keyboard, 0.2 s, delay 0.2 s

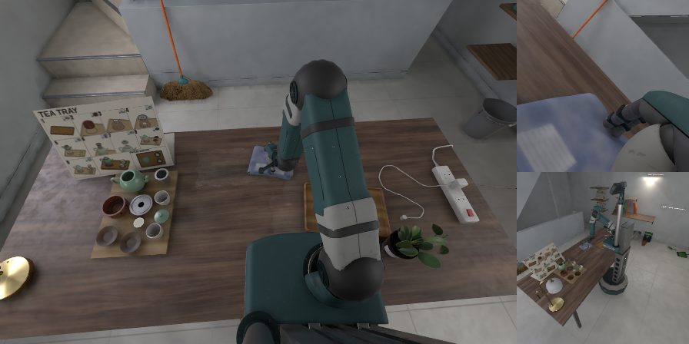R 52 822 534, -2 100 10, -21 -10 97, 96, tips 16 -7 123, 21 106 124, 4 106 125. Base. Head 0 60. Camera 848, 0 87 50, 100 0 0

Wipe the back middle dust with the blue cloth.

> d12 w25 e2
